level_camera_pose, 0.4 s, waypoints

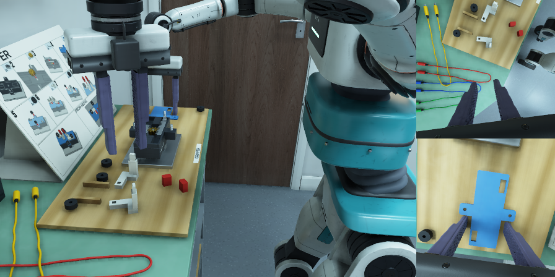R -134 444 1065, 0 100 0, -100 0 7, 76. L -116 260 496, 0 100 0, 90 0 44, 34. Base. Camera 469, 1 45 89, 100 -3 0
R467611516500600500400500507076 L471565374500600500590500544034 B500500500

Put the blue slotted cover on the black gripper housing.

R467611516499600500400499506033
